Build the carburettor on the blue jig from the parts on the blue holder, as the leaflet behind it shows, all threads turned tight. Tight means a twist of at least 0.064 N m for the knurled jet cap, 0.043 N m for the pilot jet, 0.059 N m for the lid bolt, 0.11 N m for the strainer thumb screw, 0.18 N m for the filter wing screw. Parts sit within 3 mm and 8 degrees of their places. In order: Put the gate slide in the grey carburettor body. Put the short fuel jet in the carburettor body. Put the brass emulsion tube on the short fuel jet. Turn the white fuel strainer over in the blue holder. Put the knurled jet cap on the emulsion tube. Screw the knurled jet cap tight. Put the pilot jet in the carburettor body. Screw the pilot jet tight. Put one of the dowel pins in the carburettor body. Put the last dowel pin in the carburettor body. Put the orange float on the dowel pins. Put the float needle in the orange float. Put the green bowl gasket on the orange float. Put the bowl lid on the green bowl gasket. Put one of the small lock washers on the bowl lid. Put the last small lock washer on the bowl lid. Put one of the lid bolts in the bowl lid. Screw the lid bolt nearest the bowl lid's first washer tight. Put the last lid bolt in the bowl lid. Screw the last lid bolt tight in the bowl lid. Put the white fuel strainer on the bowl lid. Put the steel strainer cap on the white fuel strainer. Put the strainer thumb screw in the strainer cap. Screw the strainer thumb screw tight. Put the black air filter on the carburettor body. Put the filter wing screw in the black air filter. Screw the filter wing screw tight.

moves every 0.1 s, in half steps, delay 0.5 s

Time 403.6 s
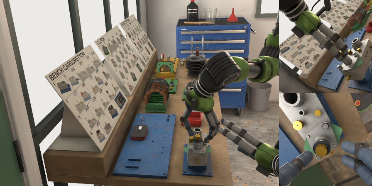C522 R541621461501600500582499443042t500473645i512531647m488531647e618579509 L560610435444494582551576540126t500575645i512426647m488426647e654579425

R525502530
R533504522t500504500
R538504510t500507500
R521502515t500510499
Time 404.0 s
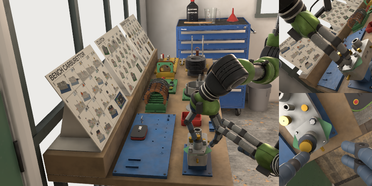C522 R544621457500600499582500443047t500467646i512531647m488531647e618578508 L560610435444494583551576540126t500575645i512426647m488426647e654579426

R490498532t500513499
R459496524t500515498
R436494496t500511498
R452498464t500501500
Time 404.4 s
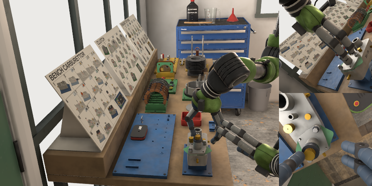C522 R547621460499600500582500443054t500460646i512531647m488531647e621579511 L560610435444494583551576540126t500575645i512426647m488426647e654579426

R492504444t500496501
R522506454t500494501
R532504480
R527500509
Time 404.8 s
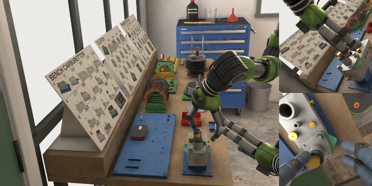C522 R545621464500600500582500443042t500472645i512531647m488531647e622580513 L560610435444494582551576540126t500575645i512426647m488426647e654579426

R523500529
R522500533
R525502530
R534504524
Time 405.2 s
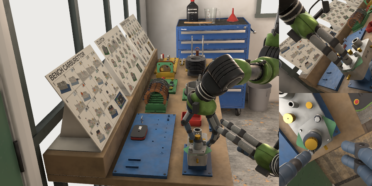C522 R543622456500600500582500443045t500469645i512531647m488531647e617578507 L560610435444494583551576540126t500575645i512426647m488426647e654579425

R539504514t500505500
R525506520t500508500
R494504537t500510500
R461504530t500510499
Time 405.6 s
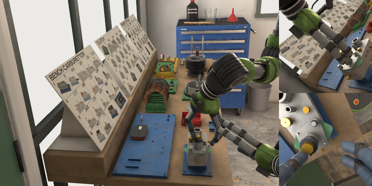C522 R545621458499600499582500443049t500465646i512531647m488531647e620579509 L560611434444494582551576540126t500575645i512426647m488426647e654579425

R435500500t500507499
R450498464t500501500
R492502442t500497500
R522504454
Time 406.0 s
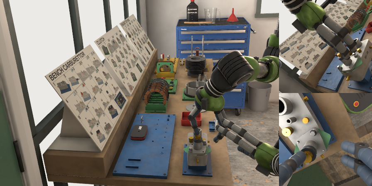C522 R549620461499600500582501443050t500464646i512531647m488531647e623580512 L560610435444494583551576540126t500575645i512426647m488426647e654579426

R532504480t500497500
R528500511
R523500529
R522500531
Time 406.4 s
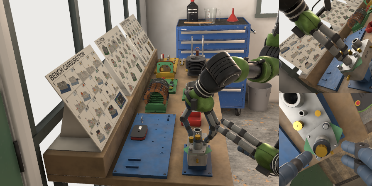C522 R541621461500600500582499443043t500471645i512531647m488531647e619579509 L560610435444494582551576540126t500575645i512426647m488426647e654579425

R525502530
R533506522
R539508514t500502501
R520510519t500502501
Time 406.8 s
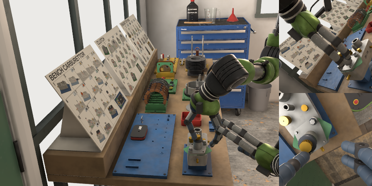C522 R545621457500600499582500443047t500467645i512531647m488531647e618578508 L560610435444494583551576540126t500575645i512426647m488426647e654579426

R491508540
R460506534t500508500
R439504505t500505500
R453498466t500502500
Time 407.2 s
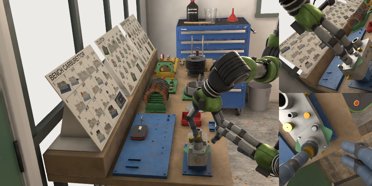C522 R547620459498600500582501443049t500465645i512531647m488531647e621579511 L560610435444494583551576540126t500575645i512426647m488426647e654579425

R492502444t500499500
R522504452t500498500
R531502478
R527500509
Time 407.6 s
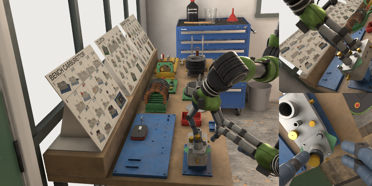C522 R545621464500600500582500443045t500469646i512531647m488531647e622580513 L560610435444494583551576540126t500575645i512426647m488426647e654579426

R523500529
R520500532
hold
R517504524
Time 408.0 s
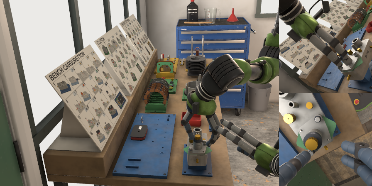C522 R543622456500600500582500443045t500469646i512531647m488531647e617578507 L560610435444494583551576540126t500575645i512426647m488426647e654579426

hold
Rt500502500
Rt500502500
hold
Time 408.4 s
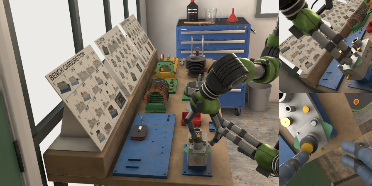C522 R545621458499600499583500444047t500467646i512531647m488531647e620579509 L560611434444494582551576540126t500575645i512426647m488426647e654579425

R507512504
R514512506
R522512504
R530512502
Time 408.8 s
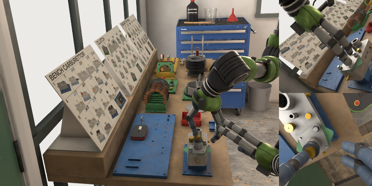C522 R546620460498600499582501443047t500467645i512531647m488531647e621579511 L561610435444494583551576540126t500575645i512426647m488426647e654579426

R517510516
R493506540t500505501
R476504547501492496500t500507500
R473504537501476498500t500505501
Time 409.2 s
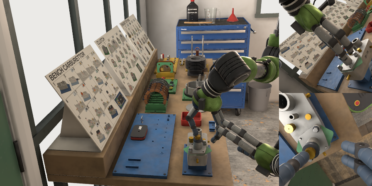C522 R546620460498600500582501443047t500467645i512531647m488531647e621579511 L560610435444494583551576540126t500575645i512426647m488426647e654579425

R475496515501462502500t500501500
R482492503501452504500t500499500
R487492498501448504500t500498500
R488492495502446506500
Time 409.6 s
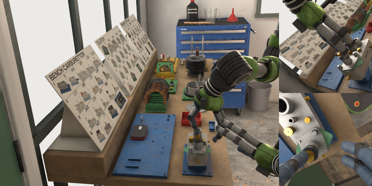C522 R547620462499600500582501443046t500468645i512531647m488531647e623580512 L560610435444494583551576540126t500575645i512426647m488426647e654579426

R488494495500446506500
R488494495500448506500t500499500
R491494496499458504500
hold
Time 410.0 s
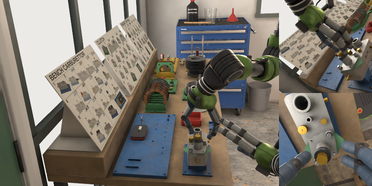C522 R543620465499600501592501460044t500470646i512531647m488531647e623580514 L560610435444494583551576540126t500575645i512426647m488426647e654579425

R498498499501486502500
hold
R502498499
hold
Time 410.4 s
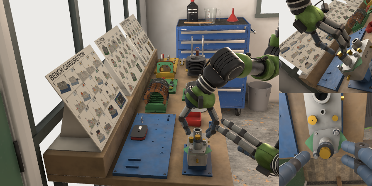C522 R541619464496600500599504488046t500468646i512531647m488531647e625580516 L560610435444494583551576540126t500575645i512426647m488426647e654579425

hold
hold
hold
R502500499
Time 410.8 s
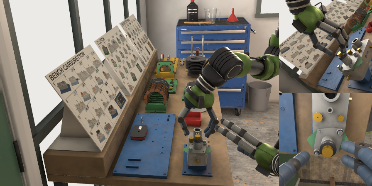C522 R540619464495600500600505496046t500468646i512531647m488531647e626580517 L560610435444494583551576540126t500575645i512426647m488426647e654579425

hold
hold
R502498499
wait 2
Rt500499500
Rt500492502i500507502m500507502
Rt500480503i500520503m500522503
Rt500465501i500535501m500531502
Rt500466498i500535498m500531499
Ri500525497m500525497
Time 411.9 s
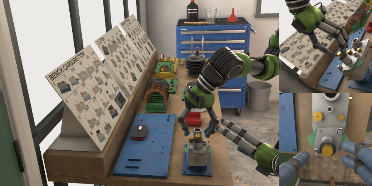C522 R540619463495600500600505497046t500468646i512531647m488531647e626580517 L560610435444494583551576540126t500575645i512426647m488426647e654579425

Rt500488497m500515497
hold
Ri500501499
R502502501t500505500i500495500m500496500
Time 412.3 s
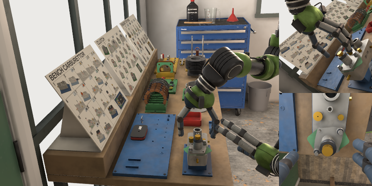C522 R540619463495600500600505497095t500443649i512556650m488554650e626580517 L560610435444494583551576540126t500575645i512426647m488426647e654579425

R502512501t500512500i500488500m500489500
R502522501t500512500m500489500
R502526501t500511499i500490499m500490499
R502522499t500511499i500490499m500490499
R502516499t500511500i500490500m500490500
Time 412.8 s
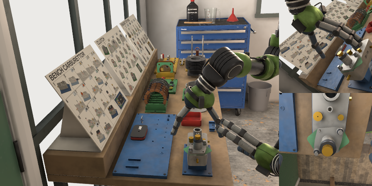C522 R540619463495600500600505497126t500426646i512574647m488573647e626580517 L560610435444494583551576540126t500575645i512426647m488426647e654579425

R502510499t500512500i500488500m500489500
Rt500513496i500488498m500488499
Rt500512492i500489495m500489496
Rt500506496i500491494m500489492
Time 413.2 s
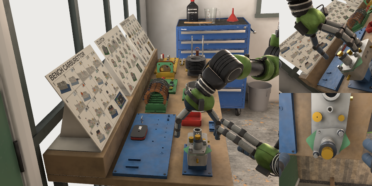C522 R540622463495600500600505497106t500438646i512561647m488561647e626581517 L560610435444494583551576540126t500575645i512426647m488426647e654579425

Rt500509489i500491490m500492491
Rt500512490i500488488m500488488
Ri500489491m500489491
Rt500506497i500495497m500493496
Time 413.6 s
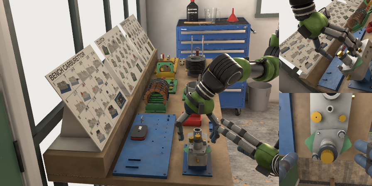C522 R540624463495600500600505497079t500453645i512548646m488549647e626581517 L560610435444494583551576540126t500575645i512426647m488426647e654579425

Rt500501499i500500499m500500499
Rt500502499i500498499m500498499
Rt500506497i500494497m500495497
Rt500505500i500494499m500494499
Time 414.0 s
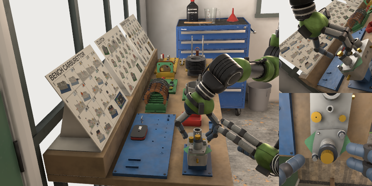C522 R540624463495600500600505497052t500465634i512534636m488535637e626581517 L560610435444494583551576540126t500575645i512426647m488426647e654579425

Rt500505500i500495500m500494500
Rt500501500i500499500m500499500
Rt500507497i500495498m500495498
Rt500501500i500499500m500499500
Rt500503499i500497499m500497499
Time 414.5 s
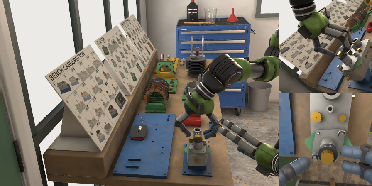C522 R540624463495600500600505497038t500472629i512527631m488527631e626581517 L560610435444494583551576540126t500575645i512426647m488426647e654579425

Rt500502502i500497501m500497501
Rt500504501i500496501m500496501
Ri500496501m500496501
Rt500505500i500495500m500495500
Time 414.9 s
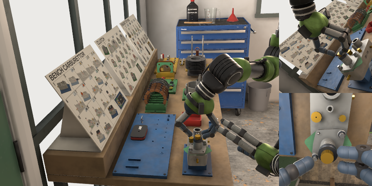C522 R540624463495600500600505497028t500477629i512523630m488523630e626581517 L560610435444494583551576540126t500575645i512426647m488426647e654579425

Rt500505500i500495500m500495500
Rt500505500i500495500m500495500
Rt500505500i500495500m500495500
Rt500505500i500495500m500495500
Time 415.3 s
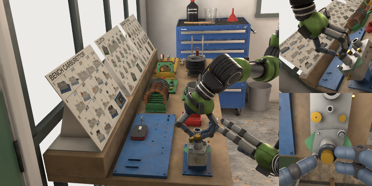C522 R540624463495600500600505497021t500481629i512519630m488519630e626581517 L560610435444494583551576540126t500575645i512426647m488426647e654579425

Rt500505500i500500499m500495500
Rt500499500m500494499
Rm500493499
Rt500501499i500499499m500495498
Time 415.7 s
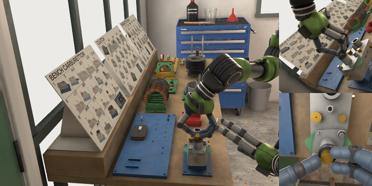C522 R540624463495600500600505497010t500487629i512514631m488514631e626581517 L560610435444494583551576540126t500575645i512426647m488426647e654579425

Rt500507496i500495498m500495496
Rt500512493i500491496m500492494
Rt500514491i500489494m500489492
R501500504500504500500
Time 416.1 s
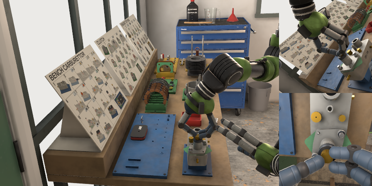C522 R540624463495600500600505497006t500489629i512513630m488510632e626581517 L560610435444494583551576540126t500575645i512426647m488426647e654579425

R501500504500514500500
R501500504500526500500
R501500504500536500500
R503500503500540500500
R503500503500542500500
R503500503500542500500
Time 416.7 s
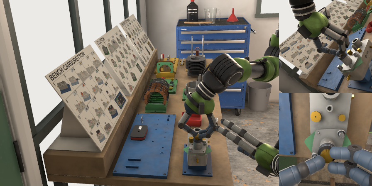C522 R540624463495600500600505496004t500491629i512514630m488509632e626581517 L560610435444494582551576540126t500575645i512426647m488426647e654579425

R503500503500544500500
R503500503500544500500
R503500503500544500500
R503500503500542500500
